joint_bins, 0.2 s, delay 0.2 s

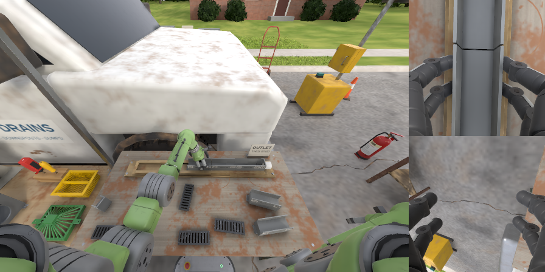R joints 71 -19 60 83 41 -119 -120, 237 -642 1041, 16 -42 -89, 5 91 -42, 95, tips 19 -55 147, 18 56 147, -18 56 147, -18 -55 147. L joints -11 21 49 16 53 -98 38, 605 -9 921, 0 -41 -91, -100 0 0, 49, tips 18 33 145, 18 -32 146, -18 -32 146, -18 33 146. Torso joints 806. Base. Head 0 45. Camera 115 -2 1655, 71 0 -71, 0 -100 0

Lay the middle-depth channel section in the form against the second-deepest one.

128 128 128 128 128 128 128 194 128 128 128 128 128 128 128 128 128 128 128 128 128 127 129 128 128 127 129 111 128 130 128 128 126 128 128 126 128 128 129 128 128 128 128 128 128 128
